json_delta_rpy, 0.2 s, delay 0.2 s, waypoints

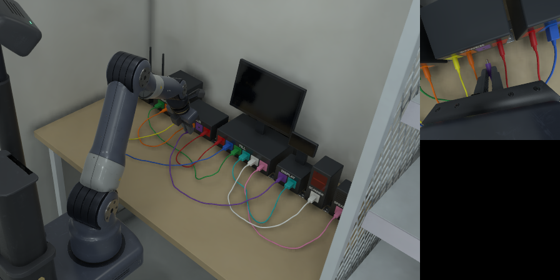R 593 137 858, 37 0 -93, -1 -100 0, 10. Base. Camera -528 -834 1969, 62 48 -61, 66 -75 8

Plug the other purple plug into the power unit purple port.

{"arm": {"position": {"x": 12.0, "y": -0.8, "z": -10.1}, "rotation": {"roll": 0.1, "pitch": -0.1, "yaw": 0.0}, "grip": 0.00}, "base": {"forward": 0.5, "left": -0.1, "turn_left": 0.0}}
